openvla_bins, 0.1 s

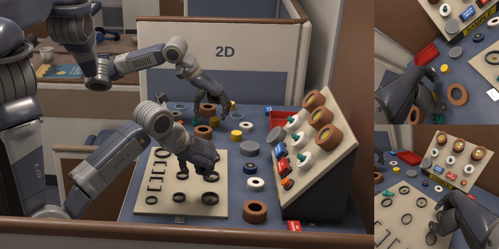R 23 112 1128, -8 67 74, 99 -4 14, 20, tips 15 21 124, 15 69 125, 7 43 74, -10 40 66, -21 39 60. L 75 -32 1452, -1 89 46, -100 -4 6, 65, tips 15 -7 125, 24 -86 125, 6 -87 125, -10 -40 66, -21 -39 60. Base. Camera 699, 0 -89 -46

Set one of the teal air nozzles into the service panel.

125 119 145 134 122 125 58 128 130 129 128 128 128 128 128 128 128 128 128 128 128 128 131 122 138 128 128 128 172 128 128 128 128 128 128 128 128 128 128 128 128 128 128 128 128 128 128
